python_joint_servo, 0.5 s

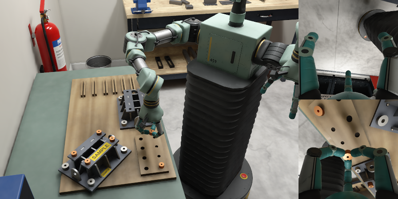R joints 97 13 -100 76 -112 100 -49, 565 -39 954, 1 0 -100, -18 -98 0, 16, tips 0 -17 131, 13 7 132, -14 8 132. L joints 141 67 -104 115 -115 145 -96, 333 361 1186, 0 0 -100, 0 -100 0, 142, tips 0 82 147, 71 -41 147, -71 -41 147. Torso joints 356. Base. Camera 1208 510 1753, -61 -53 -60, -65 76 -1
right.servo_j([1.693, 0.228, -1.746, 1.319, -1.962, 1.744, -0.855])
right.gripper.move(0.016)
right.move_thumb(0.000, -0.017, 0.131)
right.move_index(0.013, 0.007, 0.132)
right.move_middle(-0.014, 0.008, 0.132)
left.servo_j([2.465, 1.169, -1.814, 2.006, -2.011, 2.536, -1.679])
left.gripper.move(0.142)
left.move_thumb(0.000, 0.082, 0.147)
left.move_index(0.071, -0.041, 0.147)
left.move_middle(-0.071, -0.041, 0.147)
torso.move(0.356)
base.move(0.000, 0.000, 0.000)

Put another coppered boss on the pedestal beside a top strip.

right.servo_j([1.778, 0.588, -1.773, 1.683, -1.956, 1.763, -0.865])
right.gripper.move(0.001)
right.move_thumb(0.000, -0.010, 0.127)
right.move_index(0.003, 0.001, 0.125)
right.move_middle(-0.003, 0.003, 0.126)
left.servo_j([2.466, 1.171, -1.817, 2.004, -2.013, 2.536, -1.683])
